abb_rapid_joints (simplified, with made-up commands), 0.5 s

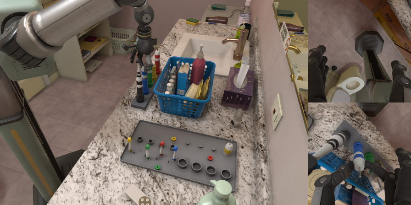R joints 125 31 -121 115 -64 23 76, 476 -136 166, -1 5 -100, -10 99 5, 16, tips 0 -18 144, 23 78 145, 0 15 146, -23 81 144. L joints 159 49 -107 140 -80 56 -91, 301 206 345, 0 0 -100, 0 -100 0, 126, tips 0 76 145, 23 -74 147, 0 -74 147, -23 -74 147. Torso joints 762. Base. Camera 161 -924 670, 32 70 -64, 91 -42 0
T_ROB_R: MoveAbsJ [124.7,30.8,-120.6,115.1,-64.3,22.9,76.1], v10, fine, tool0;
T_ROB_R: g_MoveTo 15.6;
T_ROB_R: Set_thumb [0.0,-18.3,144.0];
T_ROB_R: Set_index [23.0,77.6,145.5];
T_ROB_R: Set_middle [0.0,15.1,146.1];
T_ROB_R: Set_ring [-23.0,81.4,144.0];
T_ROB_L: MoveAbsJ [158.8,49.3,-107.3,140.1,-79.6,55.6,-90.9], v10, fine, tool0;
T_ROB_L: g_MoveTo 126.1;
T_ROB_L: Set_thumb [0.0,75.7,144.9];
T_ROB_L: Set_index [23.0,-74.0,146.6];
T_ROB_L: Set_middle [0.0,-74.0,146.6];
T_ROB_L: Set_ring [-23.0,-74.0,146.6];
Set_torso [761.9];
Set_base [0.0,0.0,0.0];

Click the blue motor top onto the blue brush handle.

T_ROB_R: MoveAbsJ [122.1,30.6,-121.5,114.8,-63.2,20.2,75.8], v40, fine, tool0;
T_ROB_R: g_MoveTo 0.7;
T_ROB_R: Set_thumb [0.0,11.8,127.6];
T_ROB_R: Set_index [23.0,77.5,145.5];
T_ROB_R: Set_middle [0.0,-28.0,116.2];
T_ROB_R: Set_ring [-23.0,81.0,144.2];
T_ROB_L: MoveAbsJ [158.7,49.2,-107.5,139.9,-79.6,55.4,-91.1], v10, fine, tool0;
Set_base [-0.1,0.0,0.0];
